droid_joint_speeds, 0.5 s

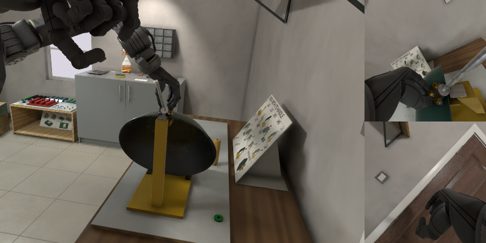R joints 84 63 -56 113 42 -65 50, 602 -279 509, 64 0 -77, 77 0 64, 11, tips 14 23 91, 14 56 92, 5 36 62, -8 34 55, -17 33 50. L joints 123 42 -123 107 72 -73 94, 563 215 315, -1 0 -100, -88 -47 1, 13, tips 12 -27 105, 17 -52 105, 3 -52 105, -10 -52 102, -24 -54 92. Torso joints 784. Base. Camera 701 -532 538, -11 94 -33, 99 15 8

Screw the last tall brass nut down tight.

[0.00, 0.00, 0.00, 0.00, 0.00, 0.00, 0.00, 0.87, 0.000, 0.000, 0.000, 0.000, 0.000, 0.000, 0.000, 0.000, 0.000, 0.000, 0.000, 0.000, 0.000, 0.000, 0.000, -0.01, -0.02, 0.00, -0.01, 0.00, -0.03, 0.05, 0.96, -0.001, -0.013, 0.000, 0.000, 0.008, 0.000, -0.001, 0.009, 0.000, 0.000, 0.008, 0.000, 0.002, 0.010, 0.000, 0.000, 0.000, 0.000, 0.000]
